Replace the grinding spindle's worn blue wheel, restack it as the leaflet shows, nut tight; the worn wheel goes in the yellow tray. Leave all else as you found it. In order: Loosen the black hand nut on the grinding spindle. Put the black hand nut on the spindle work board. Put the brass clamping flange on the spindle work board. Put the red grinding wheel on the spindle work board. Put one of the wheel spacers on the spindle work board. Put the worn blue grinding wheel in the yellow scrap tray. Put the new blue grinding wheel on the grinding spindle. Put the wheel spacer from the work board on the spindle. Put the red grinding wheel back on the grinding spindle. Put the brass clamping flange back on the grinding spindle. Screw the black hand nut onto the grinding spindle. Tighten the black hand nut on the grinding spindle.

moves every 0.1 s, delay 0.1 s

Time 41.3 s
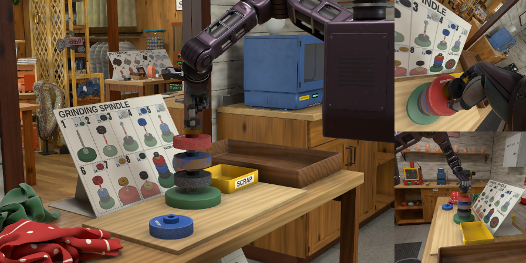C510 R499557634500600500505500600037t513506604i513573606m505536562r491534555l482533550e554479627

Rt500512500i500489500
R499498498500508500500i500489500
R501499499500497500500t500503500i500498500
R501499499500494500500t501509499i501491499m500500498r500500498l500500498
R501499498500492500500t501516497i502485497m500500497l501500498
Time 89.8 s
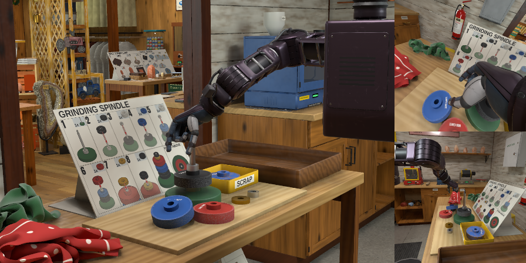C510 R491571597477592470418498558031t513510605i513569606m505536562r492534555l482533550e564512645

R494539481511497494500
R496527486508498496500
R498513492
hold
hold
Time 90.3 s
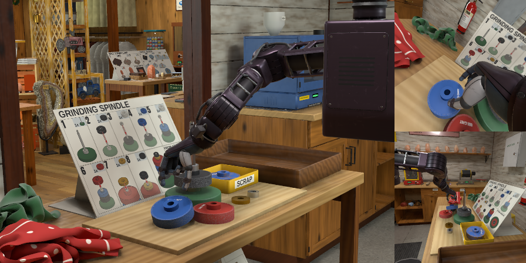C510 R488588589486598485416496553032t513508605i513570606m505536562r492534555l482533550e551520635

R501500499
hold
R500504498t500504500i500497500
R499510497t501513499i501489499m500500498r500500499l500500499e496503496
R498516496t500506500i500496500m500501500r499500500l500499500e495508494
R497519495t500498500i500502500m500500501
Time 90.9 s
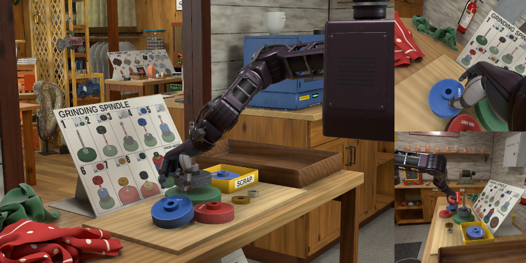C510 R488590589486598485416496554026t513513605i513566605m505536562r492534555l482533550e550521634

R497519495r500500501
R498517496
R498512497l500501500
R500507498
Rt500513500i500488500
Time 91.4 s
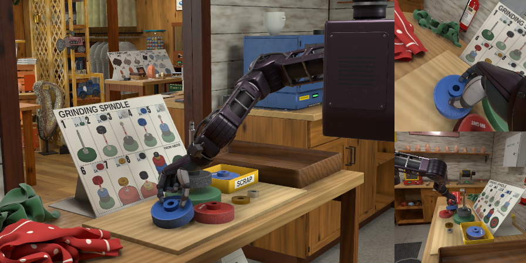C510 R486598588486598485416496554028t513511605i513568605m505536563r492534556l482532550e549527632

R501501499t500513500
Ri500488500
Rt500512497i501486496m500500499r500500499l500500499
Rt502526490i504472489m500500497r500500497l500500498
Rt504537483i507463481
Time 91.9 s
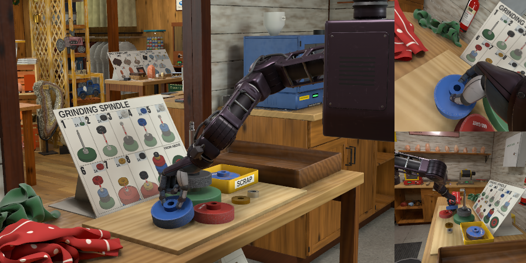C510 R486598588486598485416496553017t513519605i512560606m506536562r492534555l482533550e549528632

Rm500500497l501500498
R501500499t504538482i507463481m500500497r500500498l501501498
R501495500r500500498
R501488500m500500497r500500498l500500498
R500480500496500502500t503535484i506465483r500500498l500500498
R501475499491500504500t503536483i506464482m500500497r500500498e511487513
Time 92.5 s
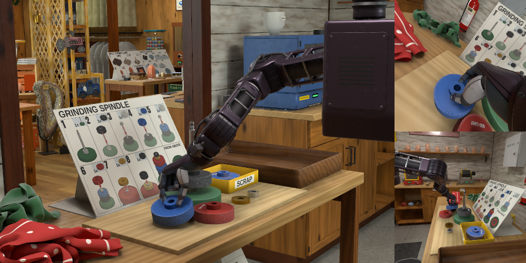C510 R487596588486598485416496554015t513520604i513559605m506536556r492534551l482534546e549527632

R501471500486500506500t504537482i507463481r500500498l500500498
R502469501484500508500m500500498r500501498
R502467504484500508500m500501498l500501498
R503466508485501507500
R505459515490503505500t504536483i507464482m500501499r500501499e525479518
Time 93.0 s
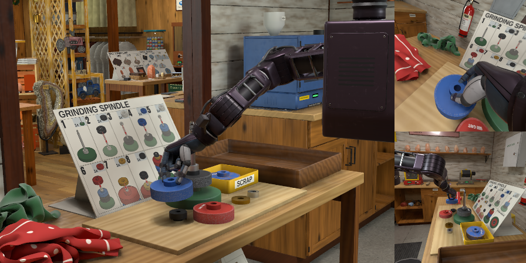C510 R487583589476590463416500554015t513520604i512559605m506537553r492534548l482534543e558523640

R507453522496505503500e524471516
R509448527499507501500
R510449528500507500500e526464512
R510451529500507500500e527464510
R510450531501507500500
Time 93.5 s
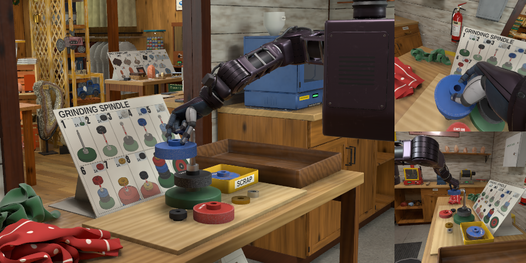C510 R490561600469586460421501562016t512520604i513559605m506538552r492535547l482535543e570510648

R511455535501507500500
R512462540501507499500
R514473547500507500500
R515483550500507500500e537494507
R515494546500507500500
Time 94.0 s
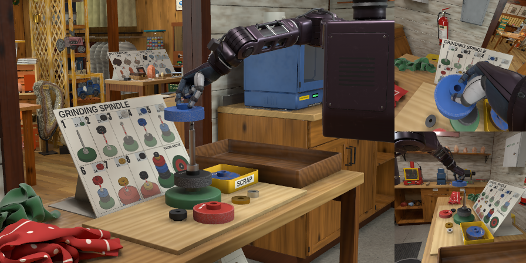C510 R495543620465586464429500570016t512520604i513559605m506538552r492535547l482535543e585499652

R512500538501506500500
R507508523
R503512511
R501510502
R501504500
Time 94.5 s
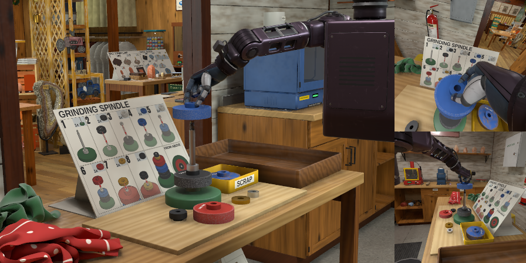C510 R499546634463587467433500575016t512520604i513559605m506538552r492535547l482535543e595501654

hold
hold
Rt506536484i506464483r499501499
R500499498
R499500497
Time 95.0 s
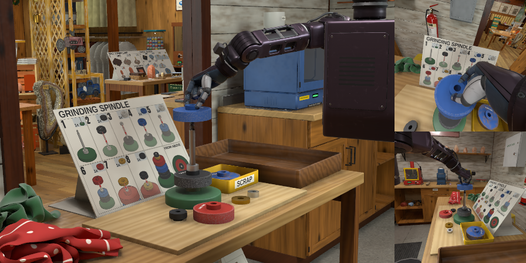C510 R499546634463587467434500575016t512520604i513559605m506538552r492536547l482535543e595502654

R499502497
R500503498
R500504498
R501504498
R501505498
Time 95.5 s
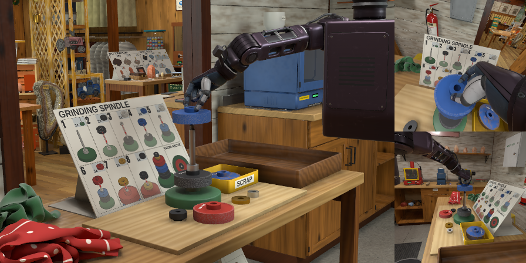C510 R499548634463587467434500575016t513520604i513559605m506538552r491536547l482535543e594503654

R501505498
R500505498
R500505499
R500505499t505535484i506465483
R501505499
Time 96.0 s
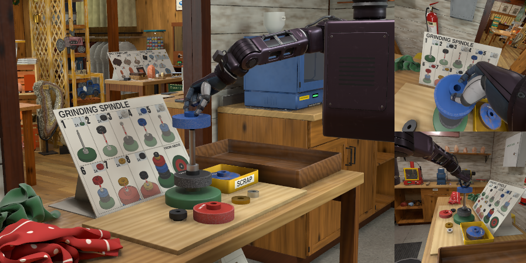C510 R499551634463587467434500575016t513520604i513559605m506538552r491536547l482535543e594504654

R501505498
R501505498
R501504498
R500504499t504535485i506466484
R501504499
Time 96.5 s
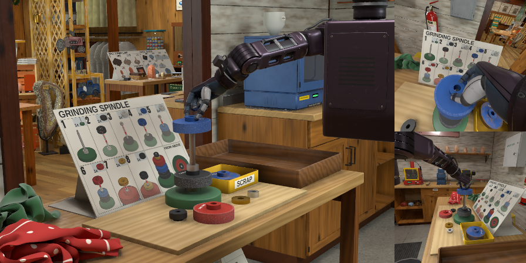C510 R499554634462587467434500575016t514520604i512559605m506538552r491536547l482535543e594506655

hold
hold
R500498498t505536483i506464482
hold
hold
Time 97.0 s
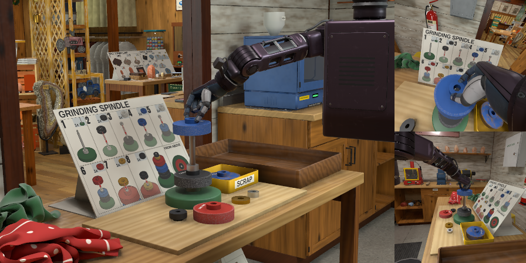C510 R499555634463587467434500575016t513520604i512559605m506538552r491536547l482535543e594507655

hold
Rt504536484i507465483
hold
R501505498
R501517498t504535485i507466484
R501530498e496513500
R500538498e494517500
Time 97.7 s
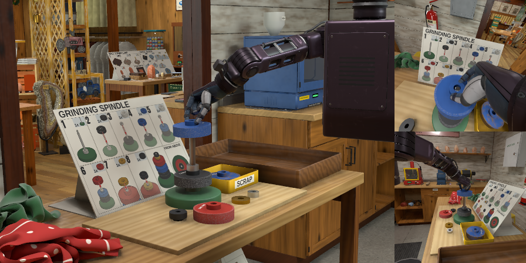C510 R499558634463587467434500575016t514520604i512559605m506538552r491536547l482535543e593508655

R500539498e494519500
R500535498t503534485
R501527498
R501518498
R501510498
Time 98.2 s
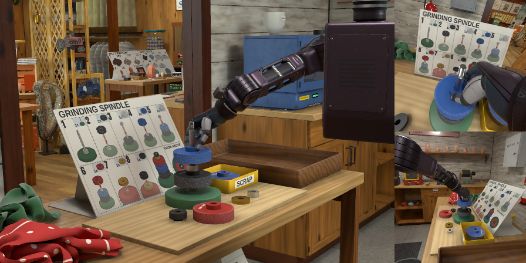C510 R499575634463587467434500575016t513520604i512559605m506538552r491536547l482535543e591516654

hold
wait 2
Rt503527490i505473490
R500500499t501510498i502490498
Rt500499500i500501500
R500498499t500497500i500503500
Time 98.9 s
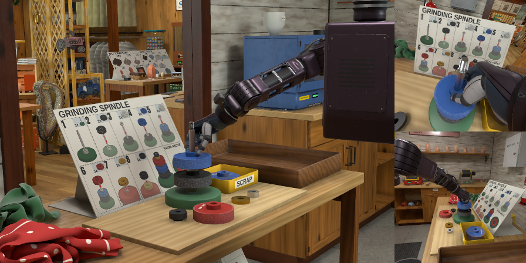C510 R499577634462587467434500575017t513519605i512560605m506538552r491536547l482535543e591518654

R502494500t500496500i500505500
R505488503t500488499i500511499m500499504r500499504l500499503
R510480507t500491500i501508500m500500505r500499503
R517476509t500495500i501503500m500500506r500498506l500498505
R528484510500502500500m500500505r500500503l500500503e531489502
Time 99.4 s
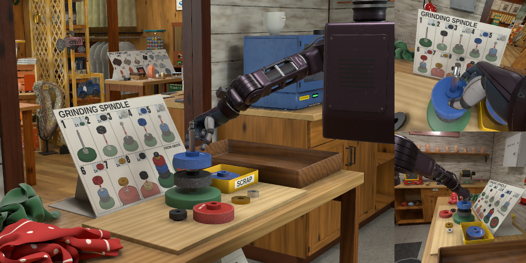C510 R501572636463587467434500575033t513509604i512571605m506537557r491535550l482534545e593516655

R538498509500505500500t500502500i500499500m500499505r500499505l501499504
R544513509500507500500i500499500r500500502l501500501
R545526508500508500500r500500502l500500501
R543533507500508500500r500500501l500500501
R541536506500507499500
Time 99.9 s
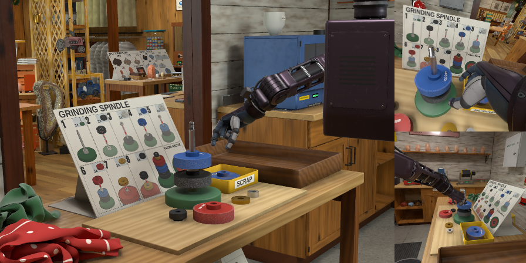C510 R520576641459586471441500581030t513510604i513569605m506536562r491534555l482533549e611516655

R541537506500507499500
R541537507500508500500
R540535506500508500500
R536532505500507500500
R527525504500505500500
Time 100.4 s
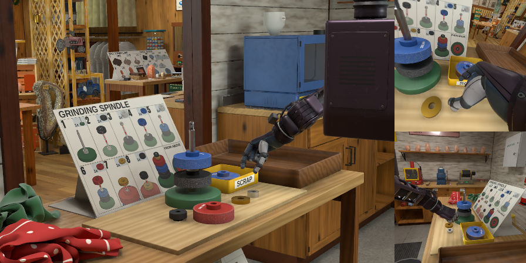C510 R539593645456586476451500587030t513510604i513569605m506536562r491534555l482533550e625522652

R518517503500503500500
R509508502
R503503500
hold
hold
hold
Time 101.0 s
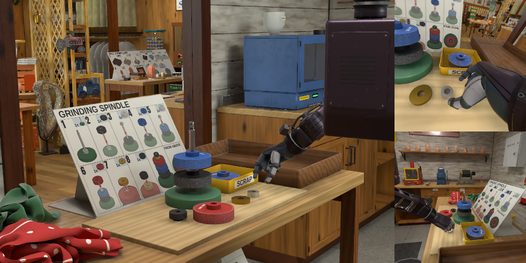C510 R545599646455586477455500589030t513510604i513569605m506536562r491534555l482533550e629523650

hold
hold
R499500500
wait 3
R494509496
R489518493t500505500i500495500
R485524492t500503500i500497500e474514506
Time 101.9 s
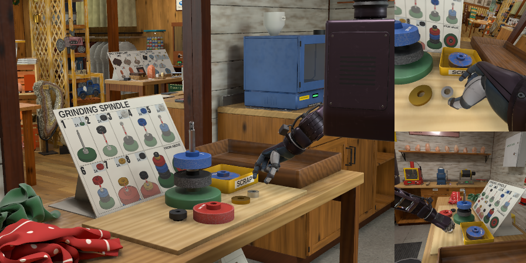C510 R545600646455586477455500589030t513510604i513569605m506536562r491534555l482533550e628524651

R487522493t500506500i500494500
R491513496t499500500i499500500
R497506498t500504500i500495500
R500502499t500509500i500495500
Rt500507500
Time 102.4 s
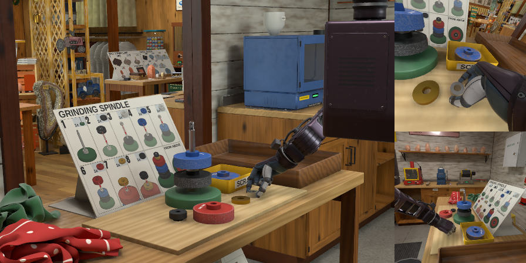C510 R540608644455586477455500589023t513515604i512564605m506536562r491534555l482533550e619529652

Ri500495500
Ri500497499
Rt500507498i501491498m500500499r500500499l501500499
Rt500511497i501489497m500500497r500500497l501500498
Rt500506498i501494499
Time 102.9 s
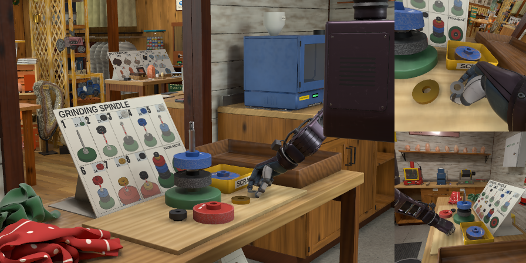C510 R540608644455586477455500589015t513520604i513559605m506536562r491534555l482533549e619529652

R499497499m500500497l501500498
R499491499m500500497r500500498l500500498
R498480499r500500498
R497468498
R491457497500499500500t501506499m500500498r500501498l500501498
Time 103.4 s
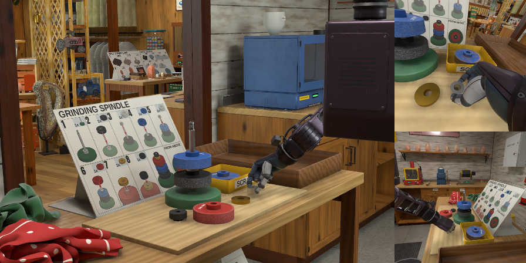C510 R540604644455586477455500589015t513520604i513559605m506536557r492534551l482533546e620528652

R482452495500496500500
R475449494500494500500
R472449494500494500500m500501499r500501499l500501499e492481504
R472450493500494500500t501507499i501493499r500501499
R471450493500494500500t501509498i501491498m500501499r500501498l500501499
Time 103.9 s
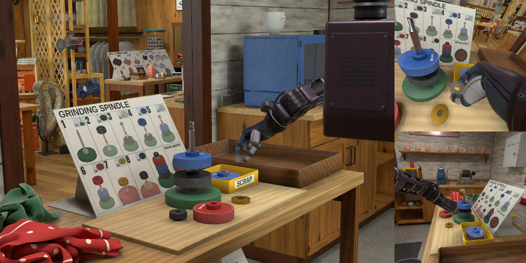C510 R530581641457587474449500586015t513520604i513559605m506537555r492535549l482534544e621520653

R471450492500494500500t500506499i500494499
R472450493500494500500t501507499i501493498
R472449493500494500500t501509498i501491498m500500499
R472450493500494500500t501507499i501493499
R469456492500494500500t500506499i500495499e473478501
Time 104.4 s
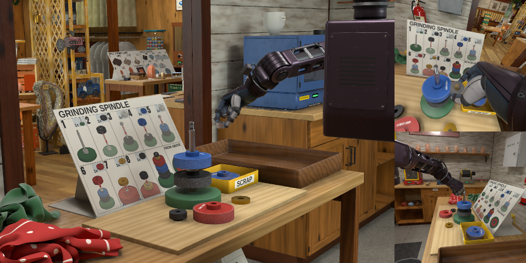C510 R517557638460587470441500581015t513520604i513558605m506538554r492536548l482535544e613511655

R463465491500494500500e465479500
R462483491500495500500t501506499m500500501r500500501e463485499
R466501492500496501500i501494499
R476515494500497501500i501493499
R487519496t500508498i501492498r500500499
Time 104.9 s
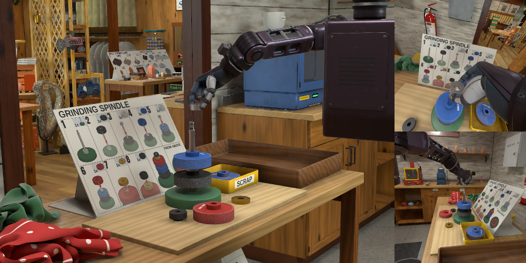C510 R501548635463587467434500575015t513520604i513559605m506538554r492536549l482535544e598504655

R495515497t500510498i501490498m500500499
R500508498t500506499i501494499
hold
Rm500500501
R500499499r500500501
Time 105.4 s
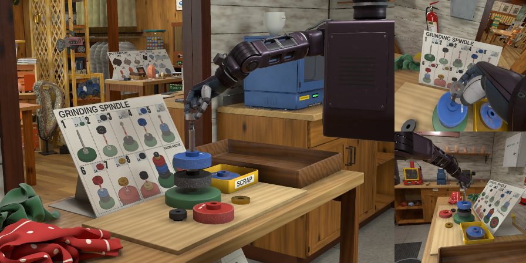C510 R499553634462586466433500575015t513520604i513559605m506538554r492536548l482535544e594506655

hold
R500500498
R500502498
R500503498
R500504498
R500505498
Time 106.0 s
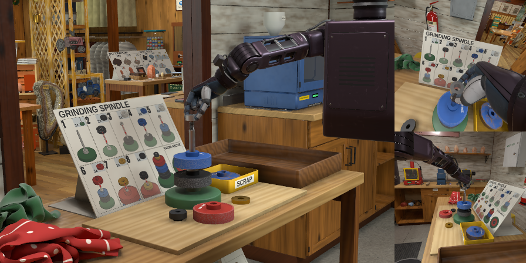C510 R499554634462586466433500575015t513520604i513559605m506538555r492536549l482535544e594507655

R500506498
R500505499
R500505499
R500505499
R500505498
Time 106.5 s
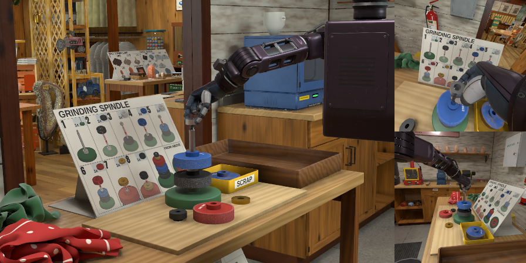C510 R499557634462586466433500575015t513520604i513559605m506538555r492536549l482535544e594508655

R500505498
R500505498
R500506499
R500505499
R500505499
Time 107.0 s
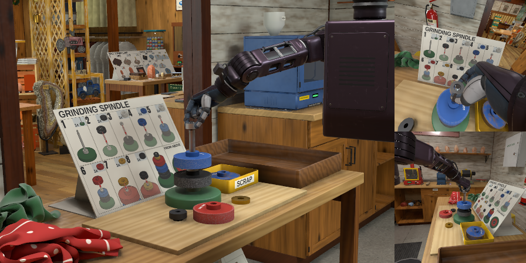C510 R499559634462586466433500575015t513520604i513559605m506538555r492536549l482535544e594510655

R501505498
hold
hold
Rt502506499l501499501
hold
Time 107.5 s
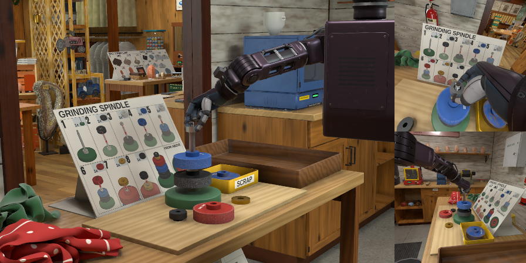C510 R499561634462586466433500575015t513520604i513559605m506538555r492536549l482535544e594511655

hold
hold
hold
hold
hold
R501511498
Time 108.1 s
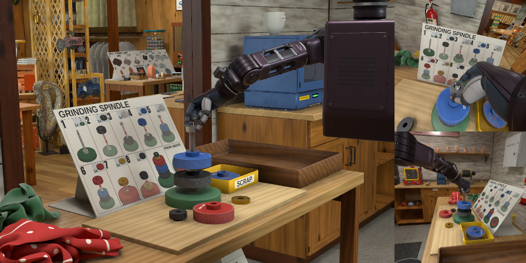C510 R499561634462586466433500575015t514520604i513559605m506538555r492536549l482534544e594511655

R501523498
R501531498e497512500
R500528498t500507499i501492498e495511499
R500521498t500508498i501490497m500500499r500500499l500501499e496510499
R500514499t500506499i501492498
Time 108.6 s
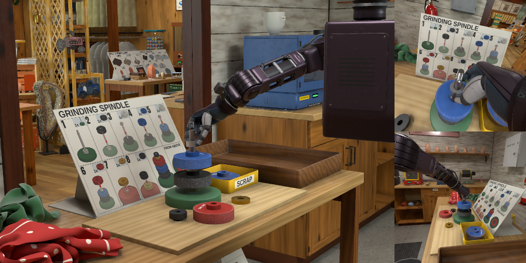C510 R499572634462586466433500575015t514521604i513559605m506538555r492536549l482534544e592515655

R501507499t500505499i501494499
hold
Rm500500501
Rl500499501
hold
Rt500503499i500497499
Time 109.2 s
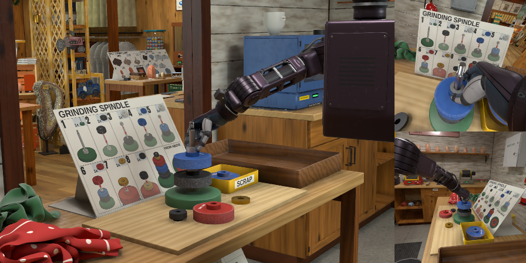C510 R499575634462586466433500575015t513521604i513559605m506538555r492536548l482534544e592517655

R500499498t500500501i499500500m500500499l500501499
R500498498t500498500i500502500l500501499
Rt500496500i500504500
R501495500t500489500i501510500m500499502r500500502l500500501
R504489503i500509500m500500505l501498502
R508481506r500499505l501497503
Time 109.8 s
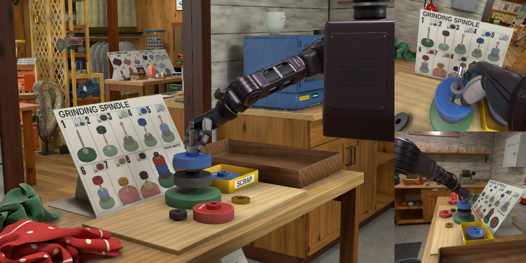C510 R499574634462586466433500575023t513516605i513564605m506537554r492535548l482535544e592517655

R512472508m500500505r500499503l500499504
R516464508500499500500m500499504r500500503l500500503
R519455507500498500500r500500502l500500502
R522460497500496500500
R526473483500495499500r500500501l500500501e525488498
